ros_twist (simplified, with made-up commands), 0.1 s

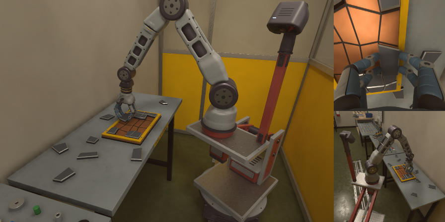R 588 -413 42, 5 -10 -99, 55 -83 11, 40, tips 19 -28 146, 18 28 146, -18 28 146, -18 -27 146. Base. Camera 1051 476 546, -59 -68 -43, -76 65 2

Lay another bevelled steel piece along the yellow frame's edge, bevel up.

twist: {linear: {x: 0.001, y: -0.002, z: -0.020}, angular: {x: 0.00, y: 0.00, z: -0.09}}
gripper: {position: 0.025}
thumb: {thumb_x: 0.000, thumb_y: 0.000, thumb_z: 0.000}
index: {index_x: 0.000, index_y: 0.000, index_z: 0.000}
middle: {middle_x: 0.000, middle_y: 0.000, middle_z: 0.000}
ring: {ring_x: 0.000, ring_y: 0.000, ring_z: 0.000}
cmd_vel: {linear: {x: 0.000, y: 0.000}, angular: {z: 0.00}}
